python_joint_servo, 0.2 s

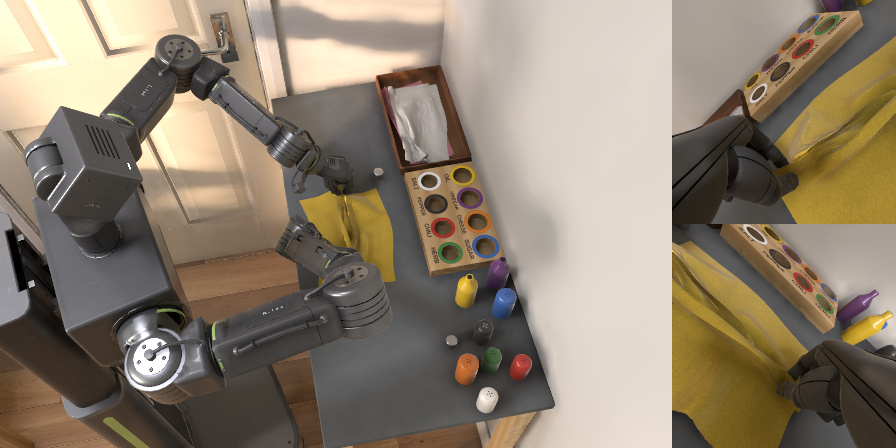R joints 97 11 -127 114 51 -75 132, 442 -23 14, -5 2 -100, 96 -28 -5, 0, tips 15 53 99, 13 64 105, 5 40 56, -9 35 47, -18 35 43. L joints 81 51 -104 113 42 -53 65, 515 157 39, -1 0 -100, -96 27 1, 0, tips 13 -37 103, 13 -49 104, 6 -38 53, -9 -36 47, -18 -35 43. Torso joints 688. Base. Camera 218 -659 1311, 17 50 -85, 91 -42 -6
right.servo_j([1.692, 0.199, -2.214, 1.981, 0.887, -1.309, 2.309])
right.gripper.move(0.000)
right.move_thumb(0.015, 0.053, 0.099)
right.move_index(0.013, 0.064, 0.105)
right.move_middle(0.005, 0.040, 0.056)
right.move_ring(-0.009, 0.035, 0.047)
right.move_little(-0.018, 0.035, 0.043)
left.servo_j([1.418, 0.898, -1.817, 1.978, 0.726, -0.917, 1.137])
left.gripper.move(0.000)
left.move_thumb(0.013, -0.037, 0.103)
left.move_index(0.013, -0.049, 0.104)
left.move_middle(0.006, -0.038, 0.053)
left.move_ring(-0.009, -0.036, 0.047)
left.move_little(-0.018, -0.035, 0.043)
torso.move(0.688)
base.move(0.000, 0.000, 0.000)

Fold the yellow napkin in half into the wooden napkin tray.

right.servo_j([1.706, 0.206, -2.205, 1.999, 0.900, -1.318, 2.307])
right.move_thumb(0.015, 0.058, 0.097)
right.move_index(0.014, 0.050, 0.103)
right.move_middle(0.005, 0.040, 0.055)
left.servo_j([1.425, 0.907, -1.812, 1.992, 0.726, -0.921, 1.138])
left.move_thumb(0.015, -0.046, 0.099)
left.move_index(0.015, -0.039, 0.101)
